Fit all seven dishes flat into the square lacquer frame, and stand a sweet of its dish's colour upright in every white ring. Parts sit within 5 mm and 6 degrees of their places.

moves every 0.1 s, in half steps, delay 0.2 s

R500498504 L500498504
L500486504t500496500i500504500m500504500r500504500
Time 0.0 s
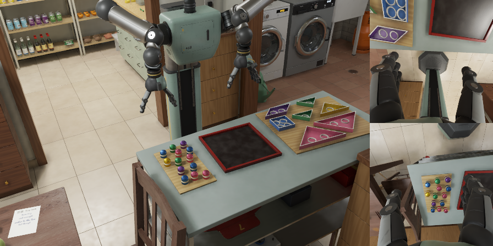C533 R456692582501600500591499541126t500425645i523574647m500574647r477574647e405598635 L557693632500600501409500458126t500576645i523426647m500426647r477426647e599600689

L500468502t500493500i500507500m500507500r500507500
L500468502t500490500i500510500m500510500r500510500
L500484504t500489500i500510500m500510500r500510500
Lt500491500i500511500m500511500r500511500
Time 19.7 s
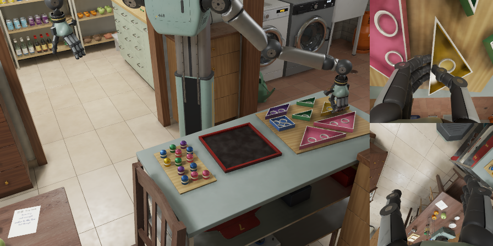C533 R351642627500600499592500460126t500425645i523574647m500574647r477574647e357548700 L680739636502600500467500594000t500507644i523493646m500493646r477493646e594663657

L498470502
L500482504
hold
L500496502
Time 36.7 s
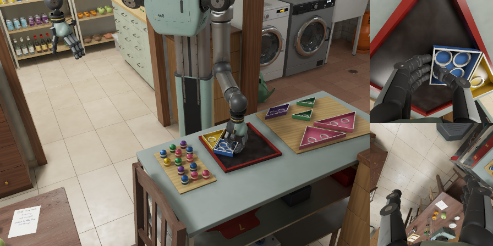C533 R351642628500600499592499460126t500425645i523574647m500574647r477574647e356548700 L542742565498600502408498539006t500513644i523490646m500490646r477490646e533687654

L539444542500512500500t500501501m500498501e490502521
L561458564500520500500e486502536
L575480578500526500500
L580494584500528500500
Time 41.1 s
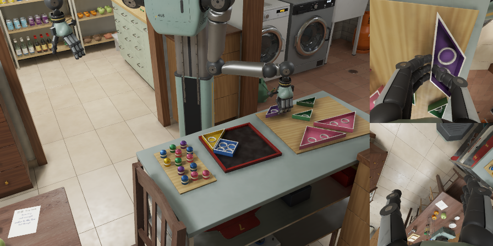C533 R351642628500600499592499460126t500425645i523574647m500574647r477574647e356548700 L611738637501600500467500594000t500508645i523494646m500494647r477493646e527687670

L502484500
L500494502
hold
hold
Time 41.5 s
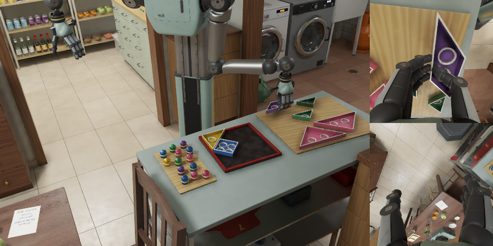C533 R351642628500600499592499460126t500425645i523574647m500574647r477574647e356548700 L611732637501600500467500594000t500508645i523494646m500494647r477493646e527687670

L502500502
Le507500507
hold
Le512500517
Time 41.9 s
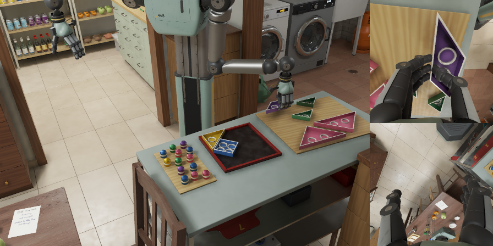C533 R351642628500600499592499460126t500425645i523574647m500574647r477574647e356548700 L611732637501600500467500594000t500508645i523494646m500494647r477493646e527687670

L491492491
L477482474
L454480451
L430486429500498502500
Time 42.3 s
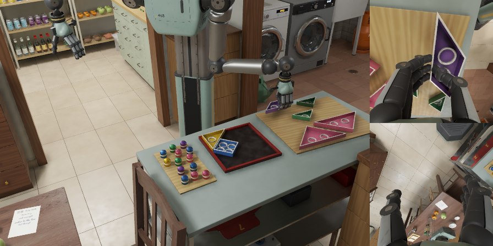C533 R351642628500600499592499460126t500425645i523574647m500574647r477574647e357548700 L609731635501600500467500594000t500508645i523494646m500494647r477493646e529687673

L415492419
L409496422500498500500
L407498428
L404498430498498502500
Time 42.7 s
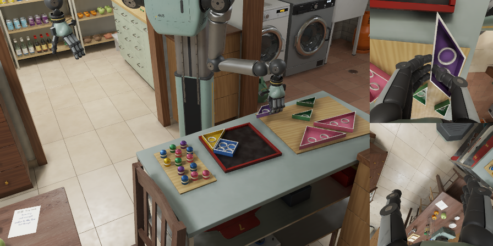C533 R351642627500600499592499460126t500425645i523574647m500574647r477574647e357548700 L593729619501600501466500594000t500508645i523494646m500494647r477493646e528686678

L400498435
L396498437500498502500
L397500443500496502500
L396504449
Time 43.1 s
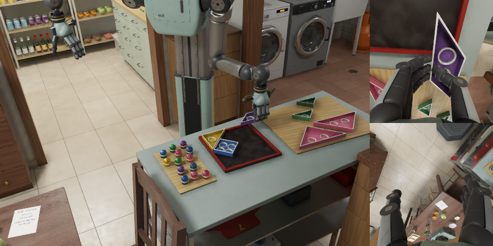C533 R351642628500600499592499460126t500425645i523574647m500574647r477574647e357548700 L571729604501600501465499594000t500508645i523494646m500494647r477493646e530685683

L418512465r500515492
L449522479
L477520490
L494508497
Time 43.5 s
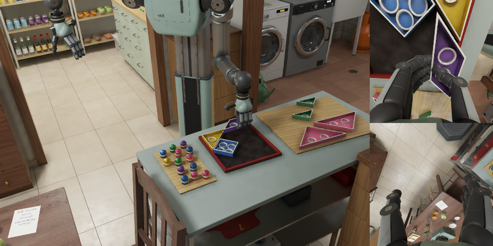C533 R351642627500600499592499460126t500425645i523574647m500574647r477574647e357548700 L551731595501600501463499593000t500508645i523494646m500494647r477494646e535685682

hold
hold
hold
L502502502
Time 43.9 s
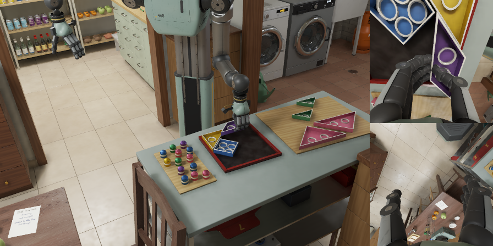C533 R351642628500600499592499460126t500425645i523574647m500574647r477574647e357548700 L549733594500600501463499593000t500508645i523494646m500494647r477494646e535685682

L504506502498498500500
L504510502
L502510502
L502510502
L500508502
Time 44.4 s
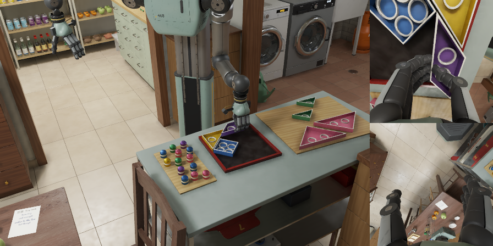C533 R351642628500600499592499460126t500425645i523574647m500574647r477574647e356548700 L549735594500600500462500593000t500508645i523494646m500494647r477494646e534685682

L498508500
L496508498
L496508498
L496508500
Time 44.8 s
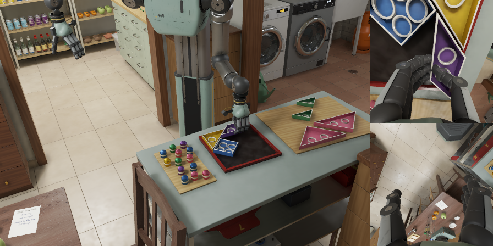C533 R351642628500600499592499460126t500425645i523574647m500574647r477574647e357548700 L549737594500600500462500593000t500508645i523494646m500494647r477494646e534685683

L498508502
L500510502
L502510502
L502510502
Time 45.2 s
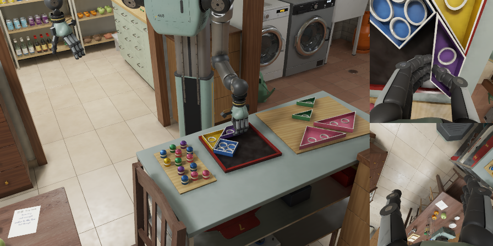C533 R351642628500600499592499460126t500425645i523574647m500574647r477574647e357548700 L548739594500600500462500593000t500508645i523494646m500494647r477494646e533685683

L502508502
hold
hold
L500496502t500476486i500514493m500515492r500513493
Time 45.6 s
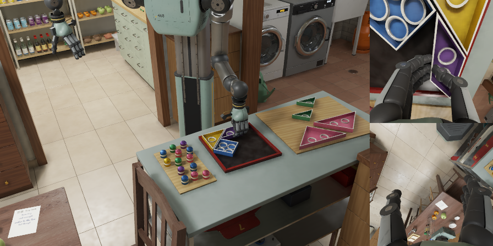C533 R351642628500600499592499460126t500425645i523574647m500574647r477574647e357548700 L548742594500600500462500593000t500508645i523494646m500494647r477494646e533685683

Lt500489495i500506497m500507497r500506497
Lt500501500i500499500m500500501r500500501
L502500502m500499500r500499500
hold
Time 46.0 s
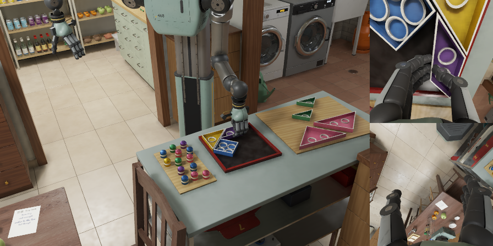C533 R351642628500600499592499460126t500425645i523574647m500574647r477574647e357548700 L547742594500600500462500593000t500509645i523494646m500494647r477493646e533685683

Lt500500499i500499499m500499499r500499499
Lt500501499i500498499m500498499r500498499
L500498502t500506500i500493500m500493500r500494500
L500482502t500511500i500490501m500490500r500491501
L506464503t500508500i500492501
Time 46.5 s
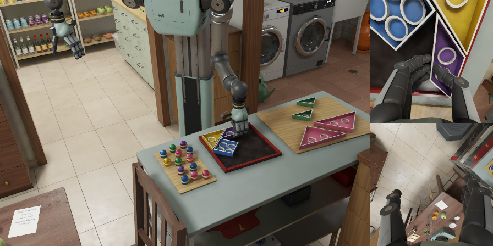C533 R351642628500600499592499460126t500425645i523574647m500574647r477574647e357548700 L547742594500600500462500593002t500511645i523492646m500491647r477491646e533685683

L531448511500494500500m500495500
L559442520500488500500t500501500
L588460530500482500500
L605484537500478500500
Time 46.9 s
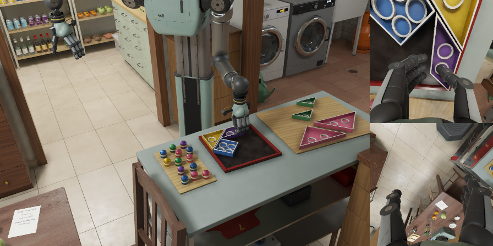C533 R351642628500600499592499460126t500425645i523574647m500574647r477574647e357548700 L550735595500600500461500592020t500519645i523483647m500482647r477483647e534685683

L615494540500476500500
L615500540500476498500
L617502541502476498500
L615500540502476498500
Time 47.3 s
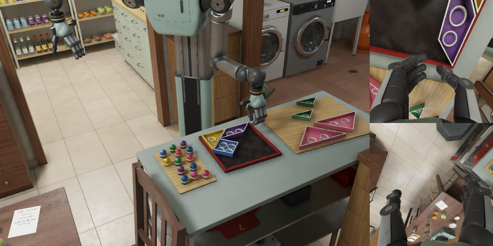C533 R351642628500600499592499460126t500425645i523574647m500574647r477574647e357548700 L571729602500600499447500585020t500520645i523482647m500482647r477482647e531685681

L617500539500476498500
L615502540500476498500
L615500540500476498500
L615500540500476498500
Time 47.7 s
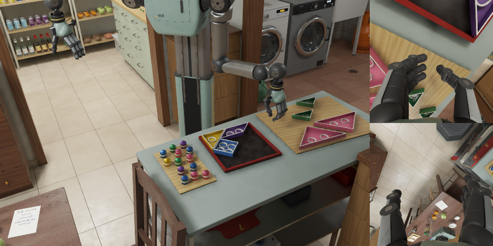C533 R351642628500600499592499460126t500425645i523574647m500574647r477574647e356548700 L596729611500600499432501573020t500520645i523482647m500482647r477482647e535687674

L613500540502476498500
L613500540502476498500
L613504540500476498500
L607510538500476498500
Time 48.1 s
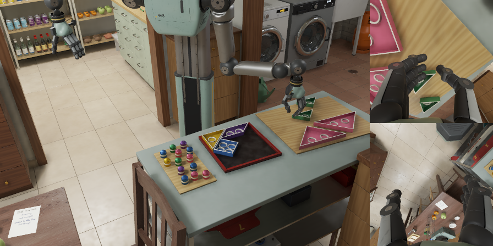C533 R351642628500600499592499460126t500425645i523574647m500574647r477574647e356548700 L622729619501600500420501559020t500520645i523482647m500482647r477482647e546686665

L578518528500482498500
L546524517500490498500
L519516508
L502504504
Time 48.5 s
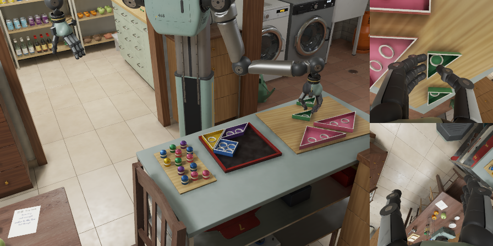C533 R351642628500600499592499460126t500425645i523574647m500574647r477574647e356548700 L644731627501600499411501545020t500520645i523482647m500482647r477482647e560683658

hold
hold
L500500502500498500500
L500500502
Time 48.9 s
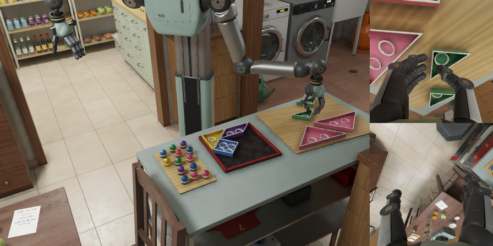C533 R351642627500600499592499460126t500425645i523574647m500574647r477574647e357548700 L646734627502600499410502544020t500520645i523482647m500482647r477482647e561683657

L500508502t500497500i500504500m500504500r500504500
L500524502t500495500i500506500m500506500r500505500
L500532502r500506500
L500528502t500495500i500506500m500506500r500506500
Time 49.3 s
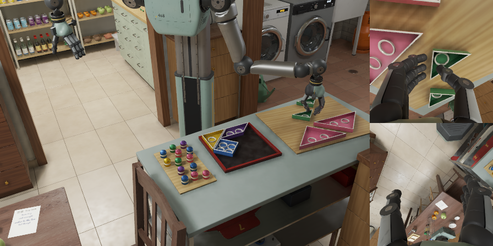C533 R351642628500600499592500460126t500425645i523574647m500574647r477574647e357548700 L646735628502600500410502543019t500519645i523483647m500482647r477483647e561683657

L500518500t500495500i500506500m500506500r500506500
L500508502t500495500i500506500m500506500r500506500
Lt500495500i500506499m500506499r500506499
Lt500495500m500505499
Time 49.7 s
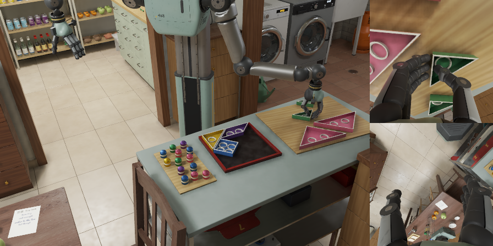C533 R351642627500600499592499460126t500425645i523574647m500574647r477574647e357548700 L646741627502600500410502543007t500514645i523490647m500489647r477490647e560683656

Lt500495498
Lt500484491i500509496m500508496r500509496
Lt500474484i500515493m500514493r500515493
Lt500472482i500516492m500516492r500516492
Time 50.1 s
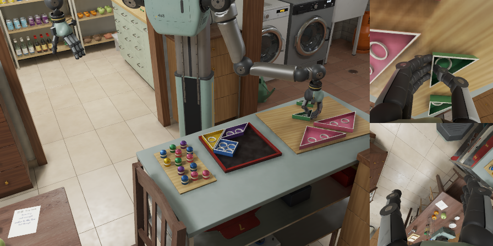C533 R351642628500600499592499460126t500425645i523574647m500574647r477574647e357548700 L646741628502600500410502543000t500511645i523493647m500493647r477493647e560683656

L500500502i500517492m500516492r500517492
Li500516492r500517491
hold
hold
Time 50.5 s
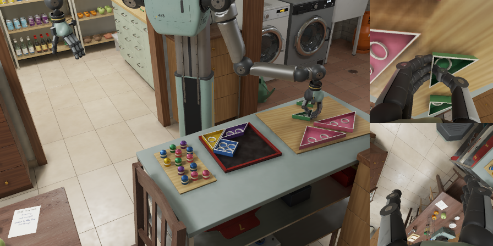C533 R351642627500600499592500460126t500425645i523574647m500574647r477574647e357548700 L646741628502600500410502543000t500509644i523494646m500494646r477494647e560683656

L500494502
L500488502
L500478502
L500468502
L500466502
L500468500
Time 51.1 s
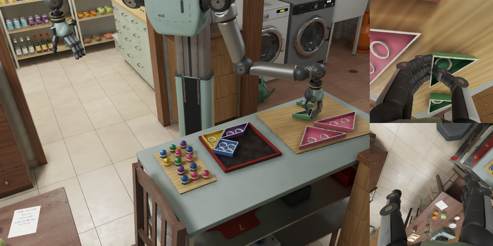C533 R351642627500600499592500460126t500425645i523574647m500574647r477574647e357548700 L646738628502600500410502543000t500509644i523494646m500494646r477494646e560683656

L500476502
L500488502
hold
hold
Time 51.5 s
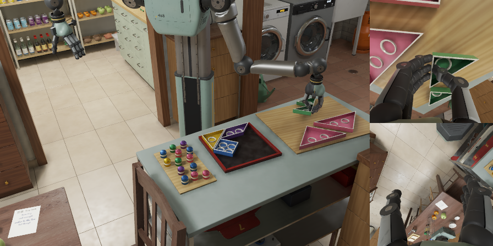C533 R351642628500600499592500460126t500425645i523574647m500574647r477574647e357548700 L646732628502600500410502543000t500509644i523494646m500494646r477494646e561683658

L481488492
L458478481500498500500
L426480468502498500500
L401488457
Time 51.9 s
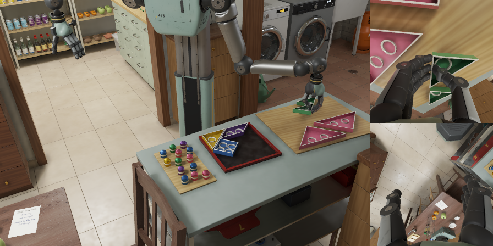C533 R351642627500600499592500460126t500425645i523574647m500574647r477574647e357548700 L645731627502600499410502543000t500509644i523494646m500494646r477494646e560683658

L390494452
L386498448500498502500e458506537
L388498448e468502536
L390498448e473502531
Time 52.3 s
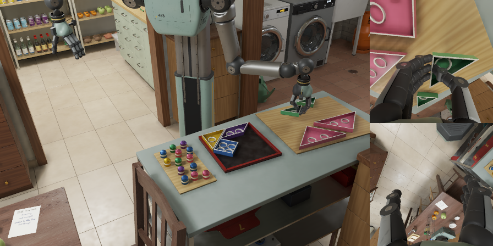C533 R351642627500600499592500460126t500425645i523574647m500574647r477574647e357548700 L625728617503600501409502542000t500509644i523495646m500494646r477494646e550686665

L390500448498498502500e481502526
L390498448
L390498448500498502500
L390498448
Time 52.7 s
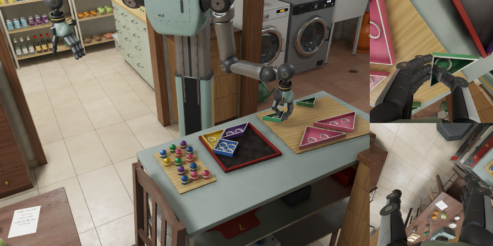C533 R351642628500600499592499460126t500425645i523574647m500574647r477574647e356548700 L600728606502600501409502541000t500509644i523495646m500494646r477494646e545686673

L390498448500498502500
L392498450
L392502448
L398506451
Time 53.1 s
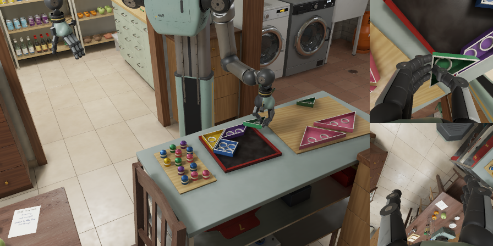C533 R351642628500600499592499460126t500425645i523574647m500574647r477574647e357548700 L575728594502600501408501540000t500509644i523494646m500494646r477494646e546686675

L426516464498498504500
L457524479
L483518492
L498504498500500500500
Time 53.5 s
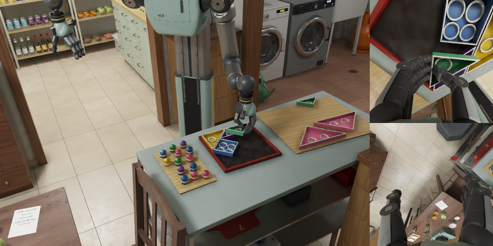C533 R351642627500600499592499460126t500425645i523574647m500574647r477574647e356548700 L553731584501600501408500539000t500509644i523494646m500494646r477494646e547686670

hold
hold
L502500502
L502504502498502498500
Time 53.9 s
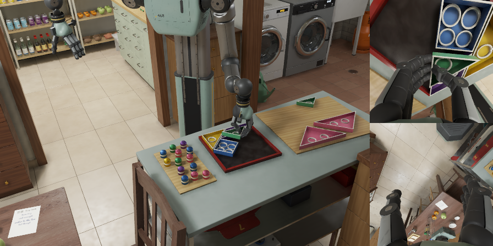C533 R351642628500600499592499460126t500425645i523574647m500574647r477574647e356548700 L551733583501600502408500539000t500509644i523494646m500494646r477494646e546686669

L500508502498502496500
L500510504497502494500
L502510504
L502510502500500498500
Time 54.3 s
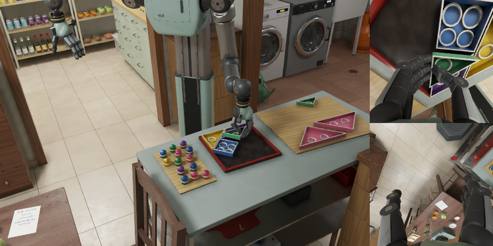C533 R351642628500600499592499460126t500425645i523574647m500574647r477574647e356548700 L551734583502600501408502539000t500509644i523494646m500494646r477494646e546686670

L502510500
L500508500
L496508502
L494508503
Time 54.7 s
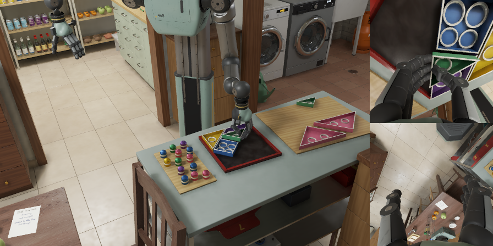C533 R351642628500600499592499460126t500425645i523574647m500574647r477574647e356548700 L551737583505600500408504540000t500509644i523494647m500494646r477494646e546686671

L496508502t500474484i500517491
L498508502
L500510502
L500510502
